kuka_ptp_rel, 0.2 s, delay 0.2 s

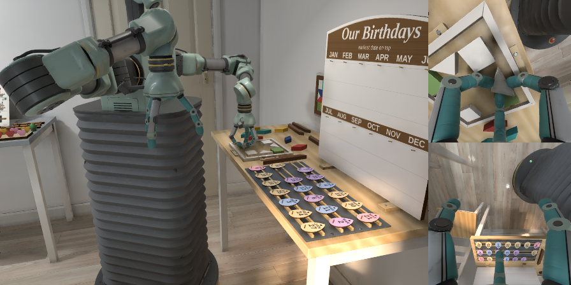R joints 99 81 -71 139 -118 136 101, 276 -354 257, 0 0 -100, 0 100 0, 142, tips 0 -82 147, 71 41 147, -71 41 147. L joints 85 54 -109 131 -134 90 -97, 352 239 32, 0 0 -100, -87 -50 0, 24, tips 0 21 132, 17 -10 132, -17 -10 132. Torso joints 316. Base. Camera 604 -1030 468, -28 91 -31, 96 28 -4

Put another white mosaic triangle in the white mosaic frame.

L: PTP_REL {A1 -0.09, A2 -0.08, A3 -0.02, A4 -0.08, A5 -0.05, A6 -0.05, A7 0.05}
L: GRIP(22.3)
